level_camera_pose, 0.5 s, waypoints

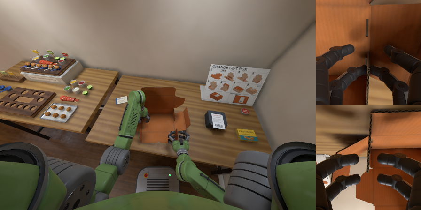R 127 675 250, 0 50 87, -100 0 0, 25, tips 18 -21 131, 18 21 131, -18 21 130, -18 -21 131. L -115 697 367, 0 100 1, -100 0 -1, 46, tips 19 31 147, 18 -31 146, -18 -7 142, -18 7 143. Base. Head 0 54. Camera 1602, 0 81 58, 100 0 0
R532669313500550587400500500025t500500500i500500500m500500500r500500500 L471674342500600501400500499046t500500500i500500500m500500500r500500500 B500500500 E500500

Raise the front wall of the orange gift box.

R531676312500550587400500500010t500506500i500490500m500491500r500510500 L471675342500600500400500499046m500509497r500489496
